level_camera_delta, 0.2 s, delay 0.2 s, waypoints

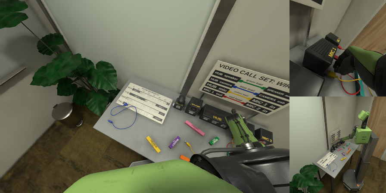R 610 808 211, 13 99 -1, 88 -11 -47, 0, tips 15 42 124, 24 51 125, 6 52 125, -10 40 61. Base. Head -9 57. Camera 845, 0 84 54, 100 0 0

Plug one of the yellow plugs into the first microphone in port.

R460450490473493501527t500483501i500517500m500517501r500500505 B500500500 E501500
